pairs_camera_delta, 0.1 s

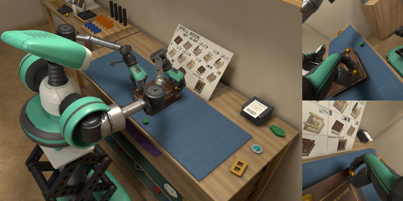R 140 -79 1502, 0 73 68, 97 16 -17, 20, tips 15 30 124, 24 63 125, 6 66 126, -10 43 56, -22 42 51. L -75 -65 1487, 0 71 71, -66 -53 54, 20, tips 15 -29 124, 24 -65 125, 6 -65 125, -10 -43 56, -22 -42 51. Base. Camera 1081, 0 -72 -70

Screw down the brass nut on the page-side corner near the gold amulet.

R: position x=-2 y=+1 z=-1 rotation rx=-0.2 ry=-3.1 rz=-3.0 grip=+3 thumb thumb_x=+0 thumb_y=-1 thumb_z=+0 index index_x=+0 index_y=+1 index_z=+0 middle middle_x=+0 middle_y=+0 middle_z=+0 ring ring_x=+0 ring_y=-1 ring_z=+0 little little_x=+1 little_y=+0 little_z=+0 | L: position x=-1 y=+1 z=+0 rotation rx=+0.0 ry=-3.0 rz=-3.2 grip=+2 thumb thumb_x=+0 thumb_y=+0 thumb_z=+0 index index_x=+0 index_y=-1 index_z=+0 middle middle_x=+0 middle_y=-1 middle_z=+0 ring ring_x=+0 ring_y=+1 ring_z=+0 little little_x=+0 little_y=+0 little_z=+0 | base forward=+0 left=+0 turn_left=+0.0
